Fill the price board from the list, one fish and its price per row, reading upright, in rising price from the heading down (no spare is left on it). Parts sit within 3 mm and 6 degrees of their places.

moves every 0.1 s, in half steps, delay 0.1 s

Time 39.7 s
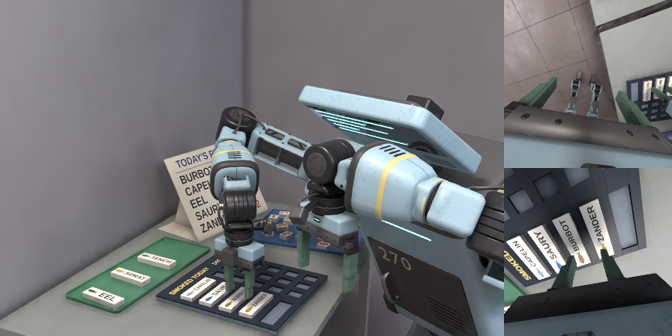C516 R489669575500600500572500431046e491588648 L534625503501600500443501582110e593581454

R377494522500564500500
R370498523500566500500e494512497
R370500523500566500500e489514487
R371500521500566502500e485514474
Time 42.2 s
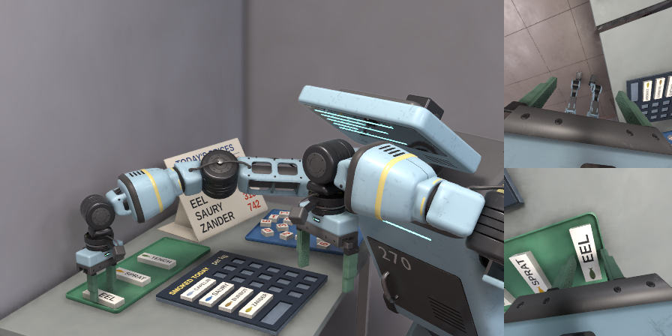C516 R411680590500600500445500416046e481610617 L534625503501600500443501582110e593581454

R500502498
R500500498500500500481
R500500500
hold
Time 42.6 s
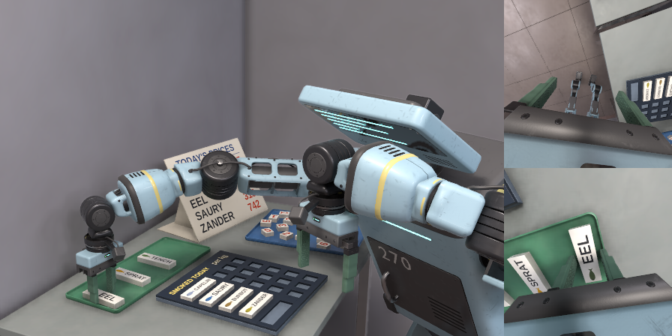C516 R411681589500600500445500416033e481611617 L534625503501600500443501582110e593581454

hold
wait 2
R500482500
R502462500500498500500
R518452498500492500500
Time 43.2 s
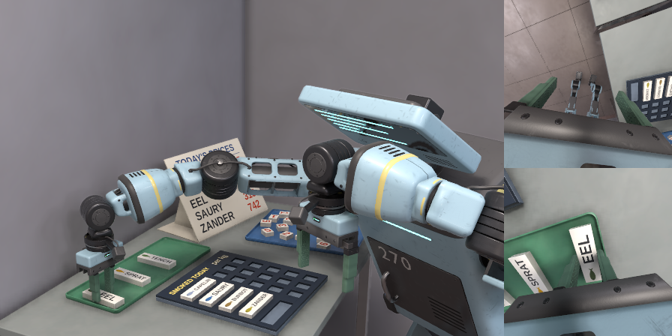C516 R411678589500600500446500416033e481608618 L534625503501600500443501582110e593581454

R539454494500484500500
R559464491500474500500
R576476489500466498500
R592486485500460498500
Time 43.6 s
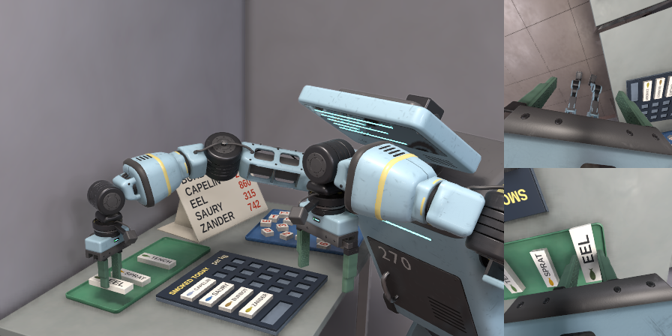C516 R421670588500600500459500409033e484597630 L534625503501600500443501582110e593581454

R609492480500452498500
R619498480500446498500
R625500478500444498500
R630500477500444498500
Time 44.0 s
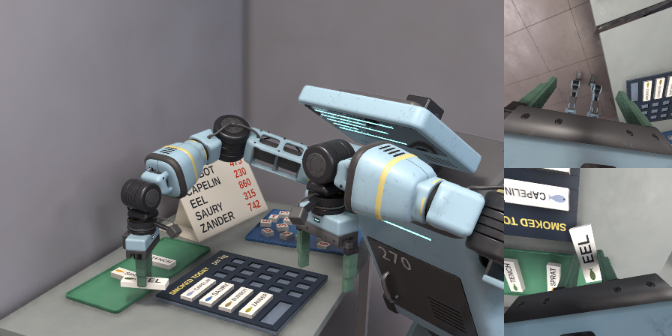C516 R444668583500600500495500400033e489591644 L534625503501600500443501582110e593581454

R632502477502442498500
R630502477502442498500
R630502477500442498500
R632502477500442498500e502494498
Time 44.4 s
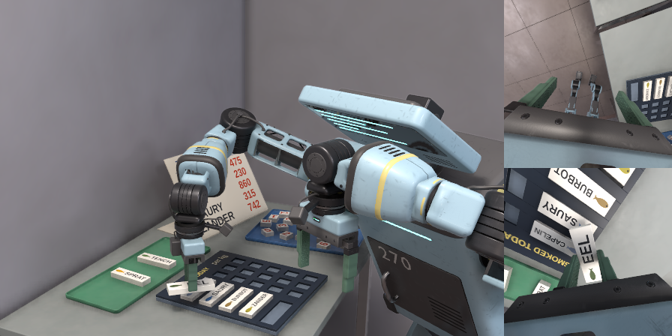C516 R473668578500600500537500407033e492588648 L534625503501600500443501582110e593581454

R632506477500442498500
R625512478500444498500
R615516479500448498500
R597518481502456498500
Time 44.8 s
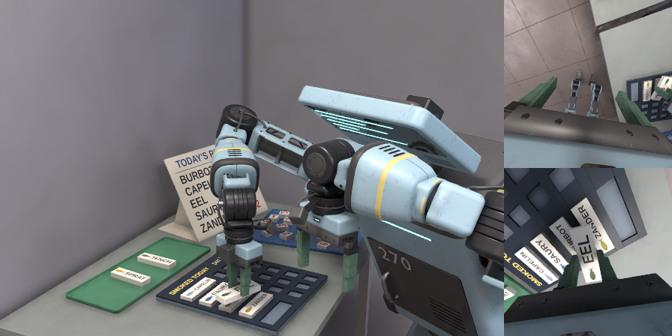C516 R500669573500600500573500431033e491585642 L534625503501600500443501582110e593581454

R576520485500466498500
R554518488500476498500
R533512494500484500500
R516508498500492500500
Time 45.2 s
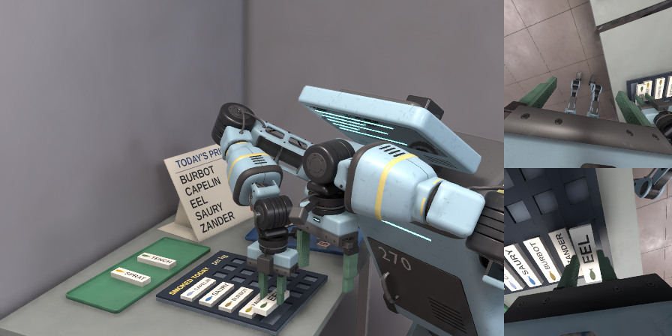C516 R515673570500600501587500450033e489583632 L534625503501600500443501582110e593581454

R506504499
hold
hold
hold
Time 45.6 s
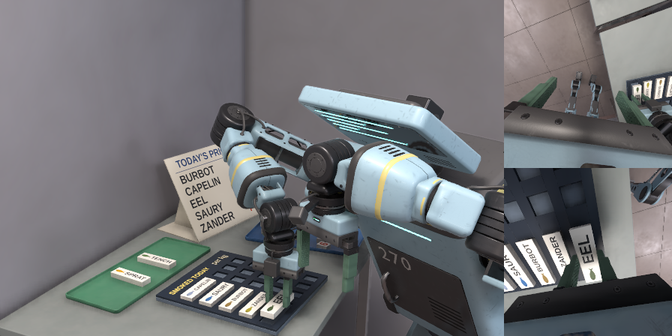C516 R517674570500600500588500452033e489583631 L534625503501600500443501582110e593581454

hold
R498506500e496510502
R496514498
R496516498
R498516498
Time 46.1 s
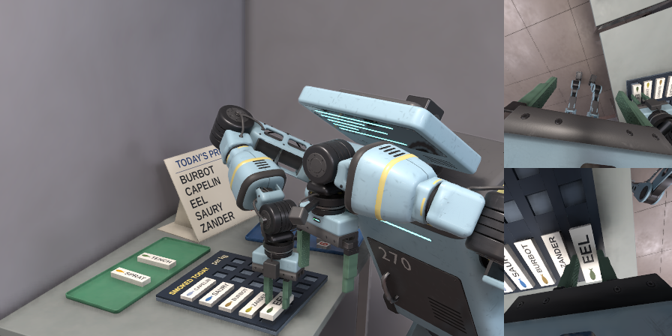C516 R516676569500600501588500452033e488585631 L534625503501600500443501582110e593581454

R500512500
R500510500
hold
hold
